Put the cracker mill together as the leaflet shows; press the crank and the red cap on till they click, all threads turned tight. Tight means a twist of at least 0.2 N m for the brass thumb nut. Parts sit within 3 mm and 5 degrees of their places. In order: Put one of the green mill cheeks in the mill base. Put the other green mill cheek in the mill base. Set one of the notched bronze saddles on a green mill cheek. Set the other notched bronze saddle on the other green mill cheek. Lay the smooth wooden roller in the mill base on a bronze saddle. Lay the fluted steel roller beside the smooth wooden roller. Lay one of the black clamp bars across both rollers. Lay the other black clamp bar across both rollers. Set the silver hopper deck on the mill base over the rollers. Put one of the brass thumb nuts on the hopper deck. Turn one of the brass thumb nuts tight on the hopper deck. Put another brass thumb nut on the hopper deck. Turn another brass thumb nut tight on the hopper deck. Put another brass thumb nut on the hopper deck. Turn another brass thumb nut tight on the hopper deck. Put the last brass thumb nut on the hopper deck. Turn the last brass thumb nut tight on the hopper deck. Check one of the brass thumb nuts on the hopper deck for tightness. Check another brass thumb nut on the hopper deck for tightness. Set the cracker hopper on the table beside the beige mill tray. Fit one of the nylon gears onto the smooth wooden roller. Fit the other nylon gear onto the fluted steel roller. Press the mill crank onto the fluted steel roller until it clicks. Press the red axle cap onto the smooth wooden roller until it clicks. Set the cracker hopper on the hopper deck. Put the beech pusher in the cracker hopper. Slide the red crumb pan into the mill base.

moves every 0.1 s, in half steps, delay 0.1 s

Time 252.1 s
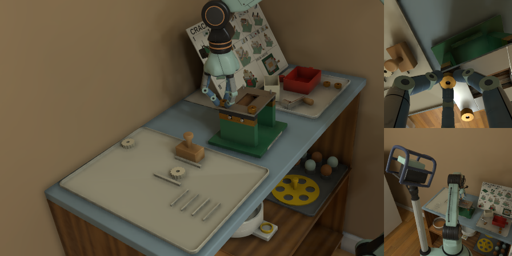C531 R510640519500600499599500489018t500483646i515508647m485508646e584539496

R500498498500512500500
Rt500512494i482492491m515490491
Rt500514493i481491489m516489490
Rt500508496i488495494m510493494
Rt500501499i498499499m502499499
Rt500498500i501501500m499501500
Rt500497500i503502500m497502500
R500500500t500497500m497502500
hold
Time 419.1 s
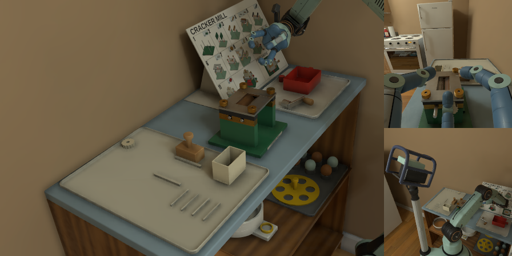C531 R541620555445503416430553548042t500471646i525515647m474515646e600562547

R498500498 B507513500
B509517500
B511522500
B513525499
B514528499
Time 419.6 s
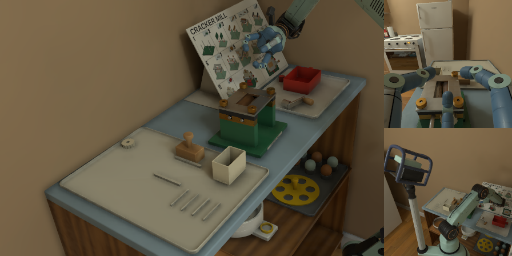C531 R534620548445503416430553548042t500471646i525515647m474515646e593562538

B515530500
B517533500
B518534500
B518536499
B519537499
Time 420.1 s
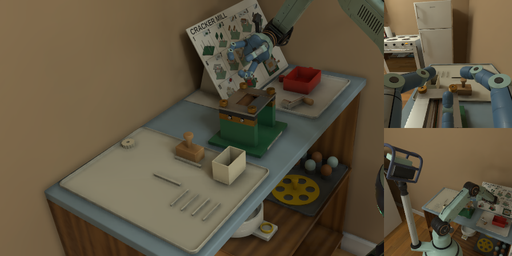C531 R521620532445503417430553548042t500471646i525515647m474515646e579562523

B519537500
B519537500
B519537500
B518535499
B517534499
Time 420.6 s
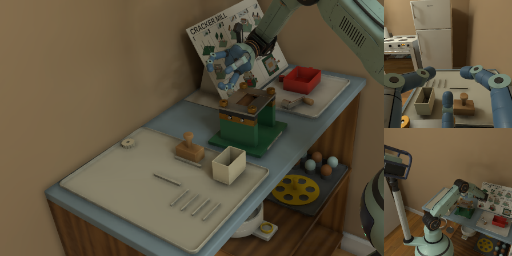C531 R506620515445503417430553548042t500471646i525515647m474515646e564562506

B517532500
B515529500
B513527500
B512524500
B510520500
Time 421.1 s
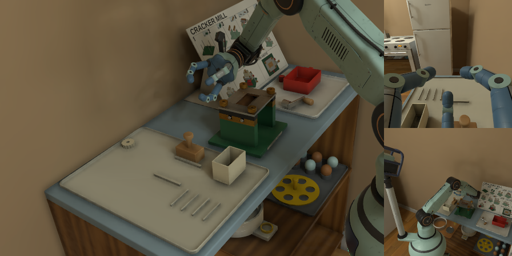C531 R495620502445503417430553548042t500471646i525515647m474515646e555562494

B509516499
B506512499
B504508500
hold
hold
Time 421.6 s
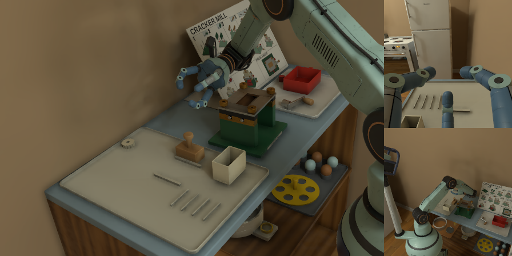C531 R489620495445503417430553548042t500471646i525515647m474515646e548562487

hold
hold
hold
hold
hold
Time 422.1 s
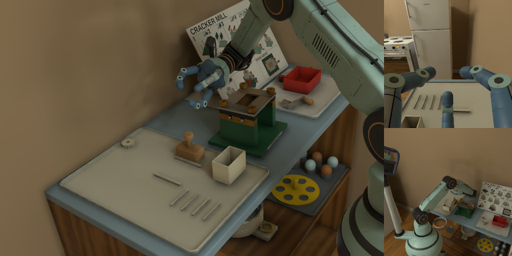C531 R489620496445503417430553548042t500471646i525515647m474515646e549562487

R495504503504500499500t500501501m501500501
R489506506511502498500t500503499i495497498m503498499
R480512509519502497500t500501500i499499500m500501500
R471518513527502496500m500500501
R465522516534502493500i502501501m499500501
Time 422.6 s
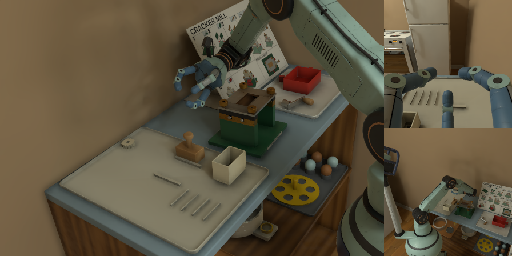C531 R486622497444513418432549554039t500473646i523513646m476514646e548562486

R458526519538504492500
R456526521540502491500
R456526521542500491500
R456528519542500491500
R456528519540500491500
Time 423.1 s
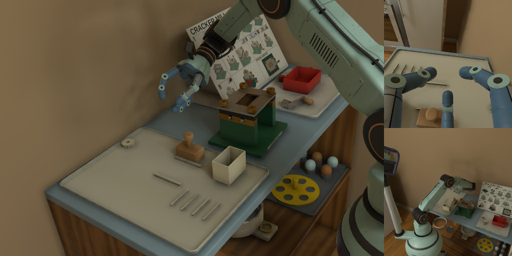C531 R474630503446545429435531569040t500472646i524514647m475514647e544559482

R454526521542498489500
R456526521540498489500
R454528519540496489500
R454530519541496487500
R454528519541494487500
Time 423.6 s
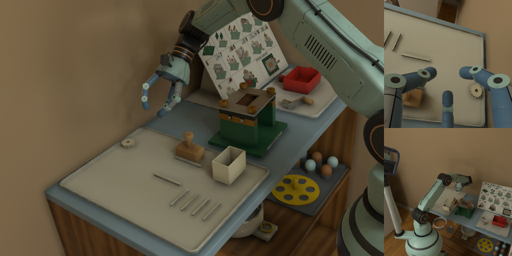C531 R462639509454574450435510575040t500472646i524514647m475514647e537559476

R454528519541494485500
R452530518541494485500
R454530519539492484500
R454530519538492482500
R454530519538492482500
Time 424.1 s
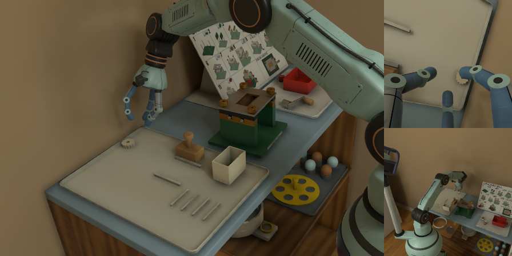C531 R450647515469593478430493571040t500472646i524514647m475514647e527565471

R455532517538492482500
R457534515534492481500
R465532512527494484500
R476528510520496487500
R485520506513498492500
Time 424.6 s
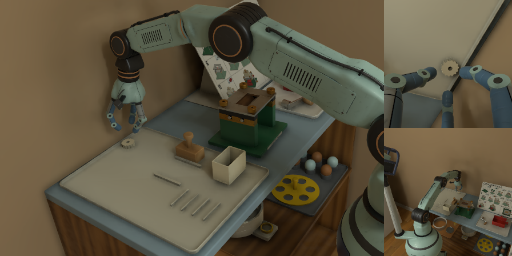C531 R439656521485599505423485562040t500472646i524514647m475514647e517579468

R493516505507498497500
R498510502
hold
hold
R500502502500494500500
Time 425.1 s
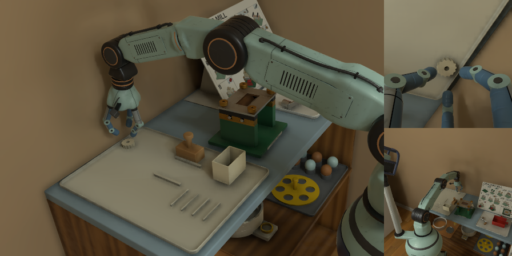C531 R437659522487599509422484561040t500472646i524514647m475514647e515582467

R500508502500488498500
R499516504500480498500
R501522506500472500500
R501526506500474500500
R499528506500480500500
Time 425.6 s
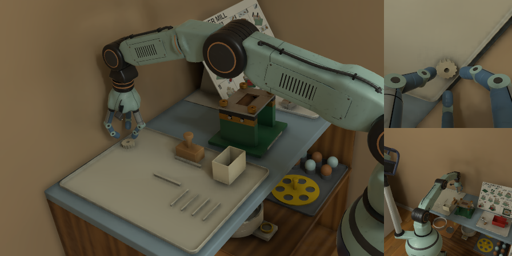C531 R437662522487599508414485549040t500472646i524514647m475514647e515584468

R497528504502490500500
R498528502500496500500
R498520502
R498514502
hold
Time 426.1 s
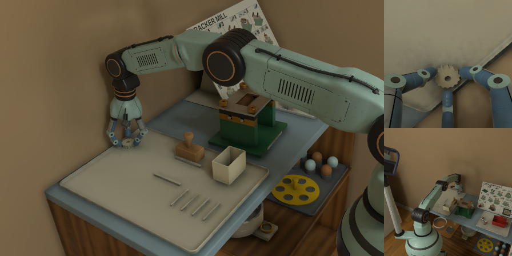C531 R437669523486599506409485540040t500472646i524514647m475514647e514591470

hold
Rt500499500
hold
Rt500501500i499499499m502499499
R502500500t500505499i493496498m507496498
R504500499t500510497i487493495m513493495
R509500497499500496500t500514494i482490491m518490491
